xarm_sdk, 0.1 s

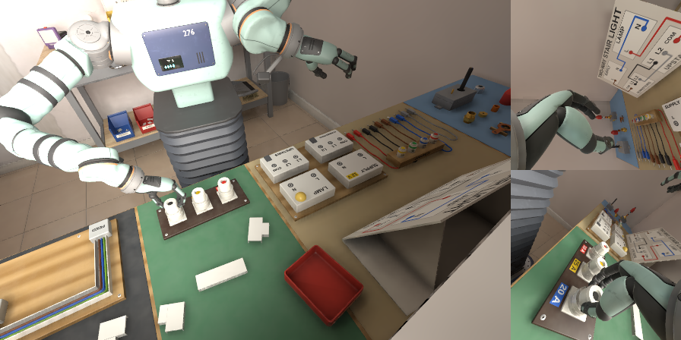R 444 -125 62, 0 -1 -100, 6 100 -1, 27, tips 12 19 104, 20 56 105, 3 60 106. L 441 319 322, -27 61 -74, -72 -64 -26, 43, tips 12 -12 104, 18 -67 105, 4 -68 105. Base. Camera 946 19 584, -71 13 -69, 27 96 -9
right.set_servo_cartesian([444.2, -125.1, 61.7, -179.6, -0.1, 176.5])
right.set_gripper_position(281)
right.move_thumb(11.5, 19.0, 104.2)
right.move_index(19.7, 56.3, 105.2)
right.move_middle(3.1, 60.1, 105.8)
left.set_servo_cartesian([440.9, 319.3, 321.9, -160.6, 38.1, -36.1])
left.set_gripper_position(457)
left.move_thumb(12.3, -11.6, 104.1)
left.move_index(17.6, -67.5, 105.1)
left.move_middle(3.5, -67.5, 104.8)
base.move(0.0, 0.0, 0.0)

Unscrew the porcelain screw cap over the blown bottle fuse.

right.set_servo_cartesian([447.8, -127.7, 61.5, -179.7, -0.2, 205.0])
right.set_gripper_position(119)
right.move_thumb(7.5, 40.0, 97.2)
right.move_index(16.9, 43.2, 101.2)
right.move_middle(4.0, 48.7, 102.8)
left.set_servo_cartesian([442.4, 318.1, 321.7, -160.6, 38.2, -36.1])
left.set_gripper_position(459)
left.move_thumb(12.4, -11.3, 104.1)
left.move_index(17.6, -67.7, 105.2)
left.move_middle(3.6, -67.7, 104.8)
base.move(-0.1, 0.1, 0.0)
